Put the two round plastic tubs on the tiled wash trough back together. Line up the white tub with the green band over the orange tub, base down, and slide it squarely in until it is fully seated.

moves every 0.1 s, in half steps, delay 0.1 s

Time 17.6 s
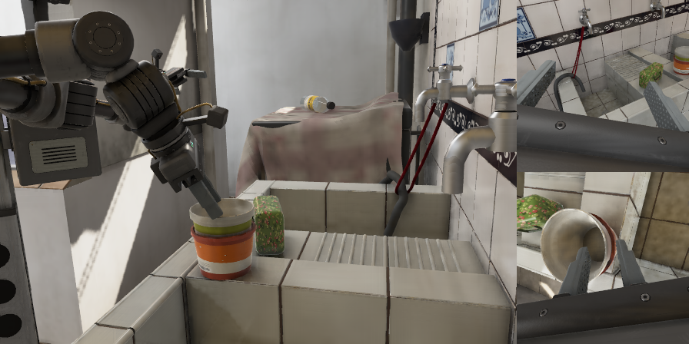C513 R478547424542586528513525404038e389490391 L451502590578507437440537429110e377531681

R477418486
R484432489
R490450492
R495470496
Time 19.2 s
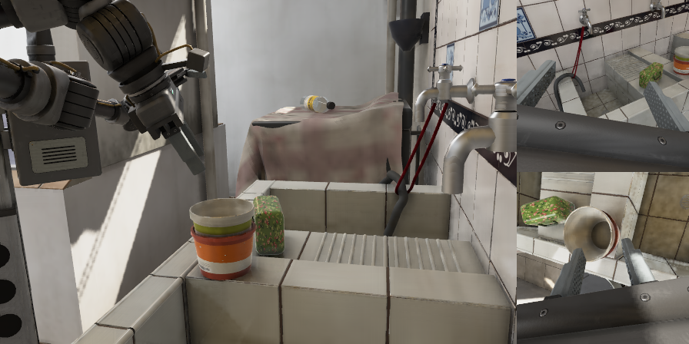C513 R474529421541586528513525404045e383479395 L451502590578507437440537429110e377531681

done
